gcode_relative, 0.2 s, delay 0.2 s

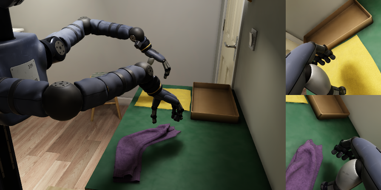R 587 140 895, -1 -2 -100, 76 65 -2, 68, tips 15 5 124, 21 88 125, 4 88 125, -12 89 122, -28 91 109. L 479 487 942, 0 0 -100, -99 -16 0, 67, tips 15 -6 124, 21 -87 125, 4 -87 125, -13 -88 121, -28 -90 109. Base. Camera 738 -728 1360, -24 89 -39, 96 27 1

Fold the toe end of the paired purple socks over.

T1 G91 G1 X4.4 Y19.0 Z-4.3 A-0.3 B0.6 C4.2 S67.9
T2 G91 G1 X0.2 Y0.3 Z-0.5 A0.0 B0.0 C0.0 S66.2
